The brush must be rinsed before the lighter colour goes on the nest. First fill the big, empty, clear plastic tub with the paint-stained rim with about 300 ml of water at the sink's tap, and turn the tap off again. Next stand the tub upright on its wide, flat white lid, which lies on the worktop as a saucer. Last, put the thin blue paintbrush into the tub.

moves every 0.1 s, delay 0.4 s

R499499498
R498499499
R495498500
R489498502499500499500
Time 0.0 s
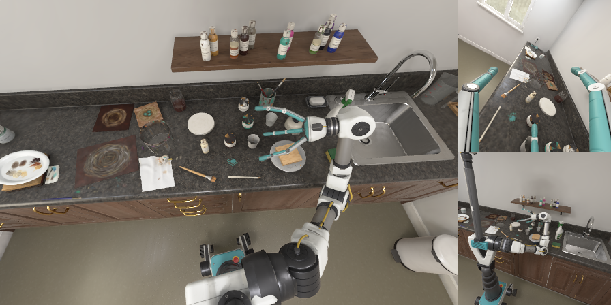C561 R527637344406532509508494600175t500404700i583548700m417548700e608695302

R481497504
R473498506498500498500
R464497508498500498500
R456498509498500497500
R448497509498500496500e485485520
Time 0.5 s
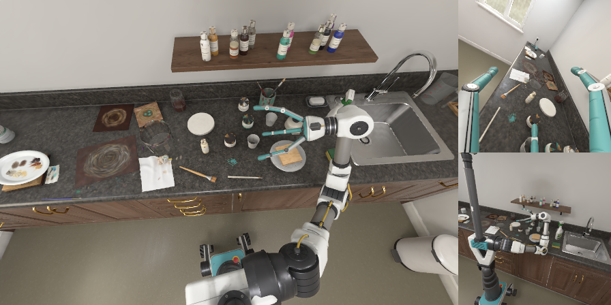C561 R525637345406532509508495600175t500404700i583548700m417548700e607695302

R441498508498500495500e484481522
R436499507498501494500e483477523
R431501505499501494500e480475524
R427503503500502493500e479471524
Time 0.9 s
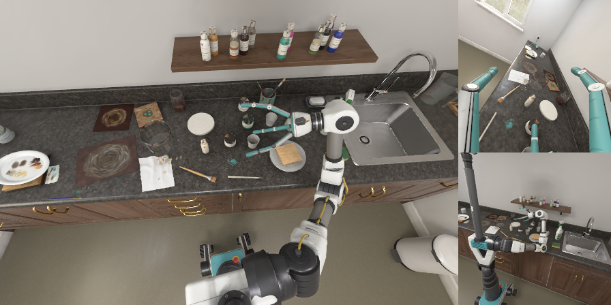C561 R514637348407535508508497600175t500404700i583548700m417548700e604692307

R425506500501502492500e479467523
R425509498502503491500e479463522
R427512497503503490500e478460521
R430516496505504489500e477458519
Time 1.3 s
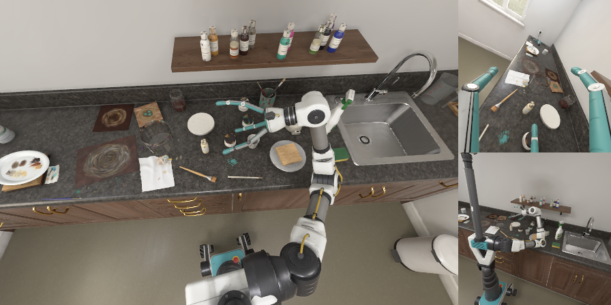C561 R494638350409542508508499600175t500404700i583548700m417548700e598684316

R435519496506504489500e478457516
R440522496508505489500e481454512
R448524498509505489500e483454509
R455526500509505490500e484455506
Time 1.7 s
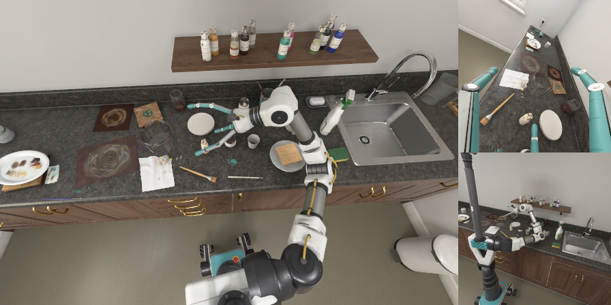C561 R470642350415551511510496599175t500404700i583548700m417548700e590672324

R463526503510505490500e486456503
R471525506510505491500e489457500
R478523508510505491500e491459498
R484522509509505492500e492464497
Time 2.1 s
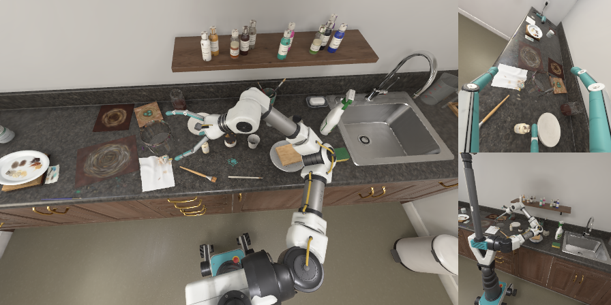C561 R452650350423560520514486598175t500404700i583548700m417548700e582656329

R488519509508505493500e493470497
R492516509507504494500e494476497
R495512508506503496500e495479496
R497509507505502496500e499484497
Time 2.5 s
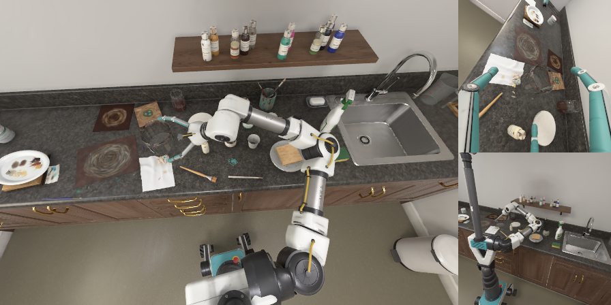C561 R443659354431565531518474595175t500404700i583548700m417548700e578641330

R498505505e499489498
R499502502502501498500
hold
hold
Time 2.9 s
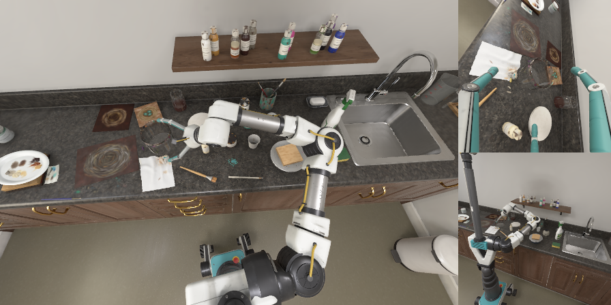C561 R441664357436566539520465592175t500404700i583548700m417548700e575631328

hold
hold
hold
hold
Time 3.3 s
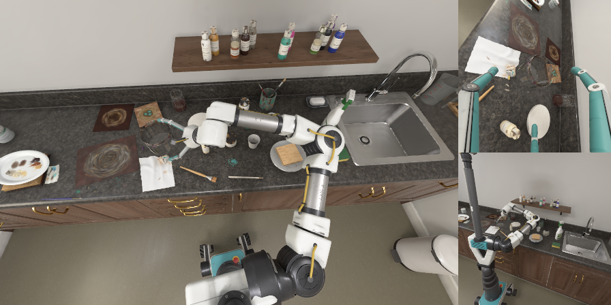C561 R441666359438567541520463591175t500404700i583548700m417548700e574628328

R498498497
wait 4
R494503503
R486507507
R474515515
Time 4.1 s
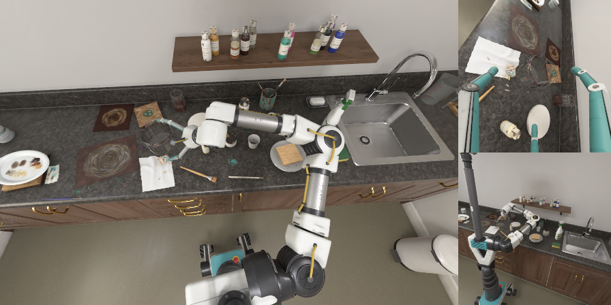C561 R441665358438567541520463591175t500404700i583548700m417548700e573628328

R464520522
R457524527
R456525528501500501500
R463521523
R472516517
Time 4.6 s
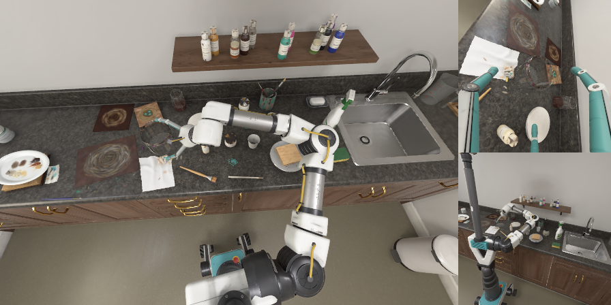C561 R436668362438567541520463591175t500404700i583548700m417548700e570629329

R484508509
hold
hold
hold
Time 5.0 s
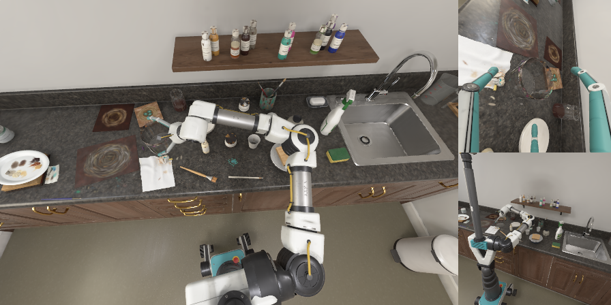C561 R423676370438567541520463591175t500404700i583548700m417548700e558634333

hold
R495504502
R490510506
R483520512
R478527516
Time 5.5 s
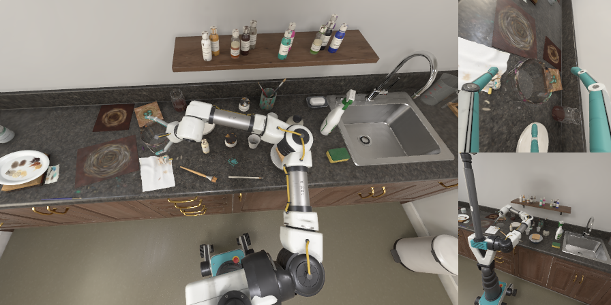C561 R421678372437566541520463590175t500404700i583548700m417548700e554635333

R475531518
R473532517
R472532517
R473531517
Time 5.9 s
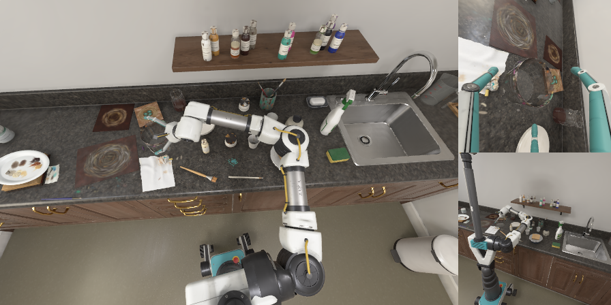C561 R417682375437566541520463590175t500404700i583548700m417548700e552637334

R476527515
R480522512
R484516509
R488512506
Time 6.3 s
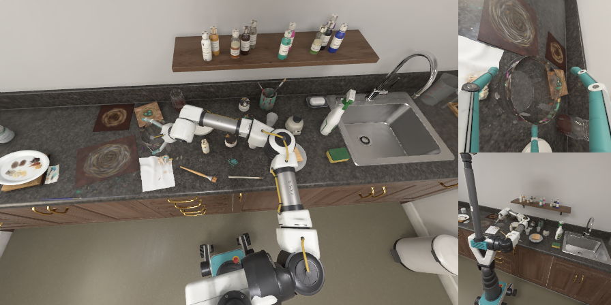C561 R409692381437566541520463591175t500404700i583548700m417548700e543644335

R491507503
hold
hold
hold
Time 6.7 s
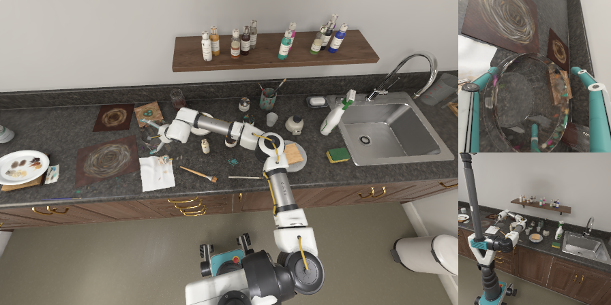C561 R403700385438566541520463591175t500404700i583548700m417548700e535649335

hold
Rt500505500i495497500m505497500
Rt500511500i491495500m509495500
Rt500512500i490494500m510494500
R500499499t500511500i491495500m509495500
Rt500498500i490495500m499500500
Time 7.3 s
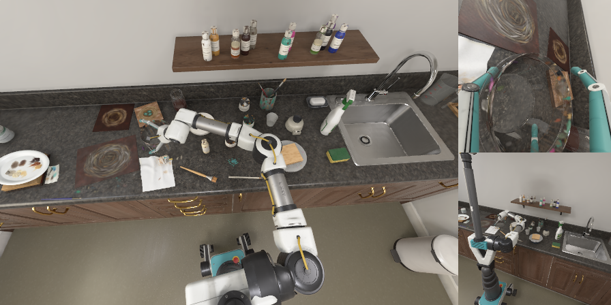C561 R401702386437566542520462590175t500404700i583548700m417548700e533651334

Rt500503501i498499501m505496502
Rt500510502i493496502m512490503
Rt500518503i487492503m520488504
Rt500517503i485491503m521486504
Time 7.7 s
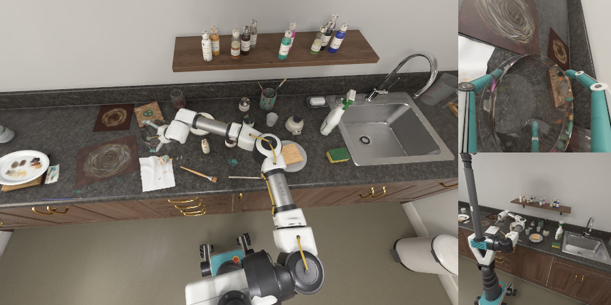C561 R401702386437566542520462590156t500415699i570540700m425545699e533651334

Ri486492502m520485504
Rm520484504
hold
hold
R499492498
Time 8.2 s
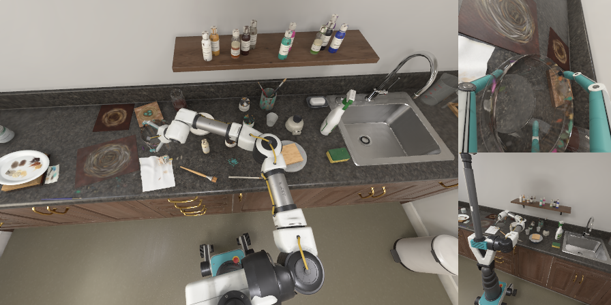C561 R401702386437566542520463590151t500416700i566539701m427545699e533651334

R499483498m519483504
R499468498
R500456498
R500446498
R503442497
R510442495500501500500e508469496
R520446492500502500500e517470497
